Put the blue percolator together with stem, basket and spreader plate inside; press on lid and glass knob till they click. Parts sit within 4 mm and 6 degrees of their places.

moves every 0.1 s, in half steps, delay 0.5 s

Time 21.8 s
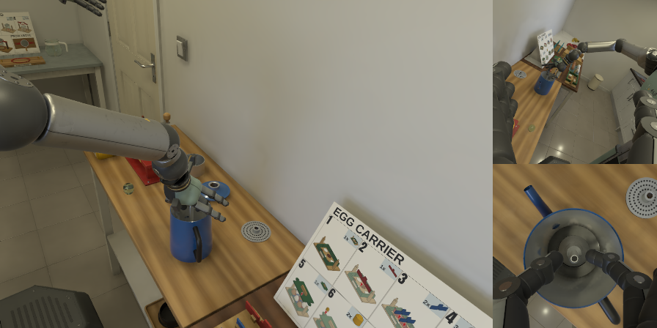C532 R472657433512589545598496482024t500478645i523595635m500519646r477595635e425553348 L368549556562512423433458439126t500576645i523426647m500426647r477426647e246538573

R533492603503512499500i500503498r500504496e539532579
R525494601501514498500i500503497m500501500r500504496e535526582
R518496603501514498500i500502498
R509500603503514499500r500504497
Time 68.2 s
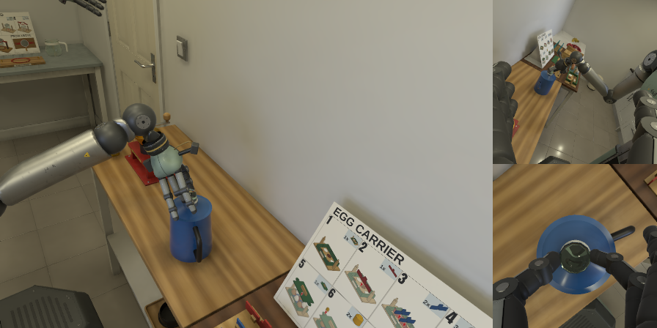C532 R470649431546589499498500400029t500476644i523578645m500523646r477589640e372623384 L368549556562512423433458439126t500576645i523426647m500426647r477426647e246538573

R497512497
R497504497
R497500497
R496496498
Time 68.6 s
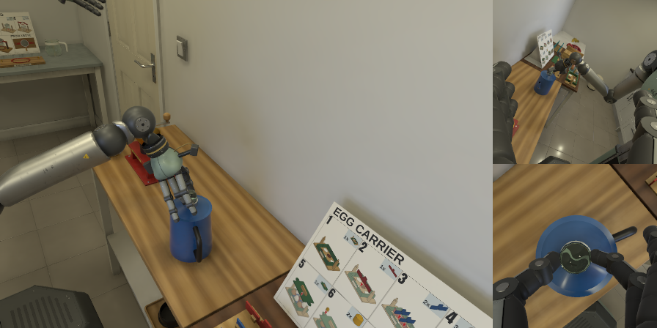C532 R470649431547588499498500400029t500477644i523578645m500523646r477589640e372623384 L368549556562512423433458439126t500576645i523426647m500426647r477426647e246538573

R496496498
hold
hold
hold
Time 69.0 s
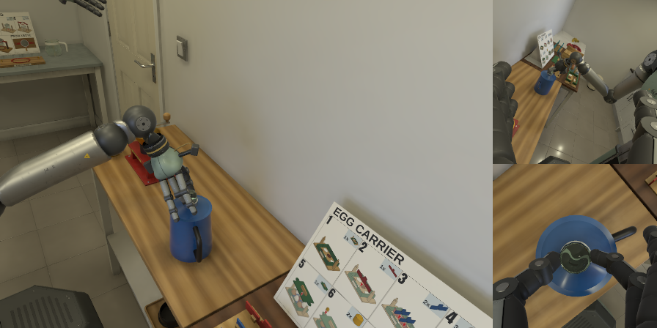C532 R470649431546589499498499400029t500476644i523578645m500523646r477589640e372623384 L369549556562512423433458439126t500576645i523426647m500426647r477426647e246538573

R499498497t500519493m500470487
R499500497t500507498m500489497
Rt500499500m500500501
Rm500501500
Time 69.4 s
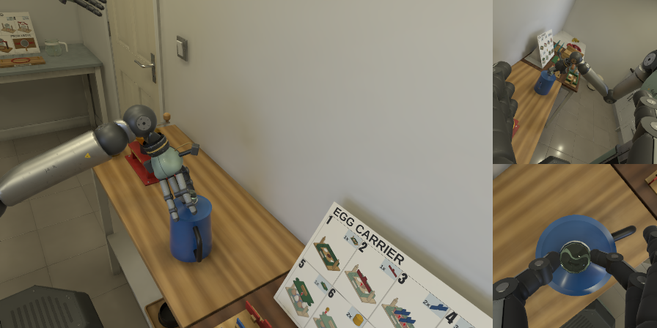C532 R470649431546589499498499400029t500476644i523578645m500523646r477589640e372623384 L368549556562512423433458439126t500576645i523426647m500426647r477426647e246538573

Rt500499500
R499498497m500500499
R499482497t500498500m500502500
R499460497t500493500i500508496m500507500r500504497
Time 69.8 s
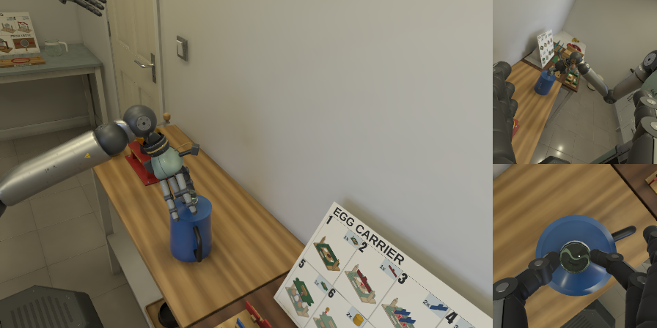C532 R470649431546589499498500400031t500475644i523578645m500524647r477589640e372623384 L368549556562512423433458439126t500576645i523426647m500426647r477426647e246538573

R492436499t500489500i500514492m500511500r500507495
R479422498t500487500i500519488m500512500r500507495e513502521
R454422496t500487500i500516489m500512500r500508494
R430432497t500487500i500512491m500512500
